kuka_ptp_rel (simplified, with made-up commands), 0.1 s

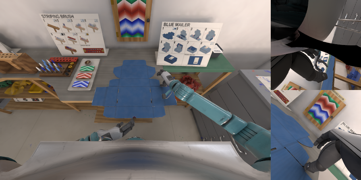R joints 25 42 -46 108 -8 -37 56, 538 -176 37, 48 14 -87, 84 23 50, 61, tips 15 8 124, 21 84 125, 4 84 125. L joints -25 45 -39 131 -21 9 -3, 234 45 59, 67 -49 -56, 3 77 -63, 60, tips 15 -9 124, 21 -84 126, 4 -84 125. Torso joints 337. Base. Head 0 57. Camera 128 0 539, 54 0 -84, 0 -100 0

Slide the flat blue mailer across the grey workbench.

R: PTP_REL {A1 4.65, A2 1.47, A3 -3.47, A4 1.02, A5 6.69, A6 -0.66, A7 -4.16}
R: GRIP(63.6)
R: SET_thumb({thumb_x 0.0, thumb_y 1.2, thumb_z 0.0})
L: GRIP(60.3)
